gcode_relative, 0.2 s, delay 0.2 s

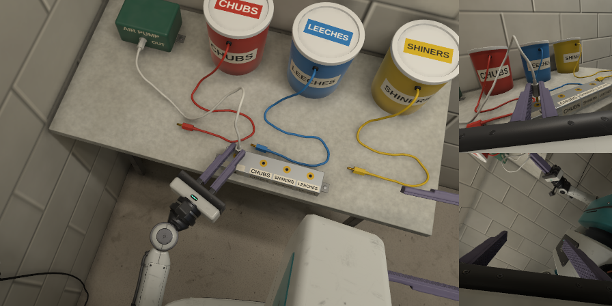R 274 -202 356, 16 99 -7, -91 12 -39, 128. L 494 76 77, 83 -56 1, -56 -83 -1, 16. Base. Camera 122 62 1065, 35 3 -94, 9 -100 0

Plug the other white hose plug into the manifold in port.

T2 G91 G1 X0.1 Y0.0 Z-8.0 A0.0 B0.0 C0.0 S0.0
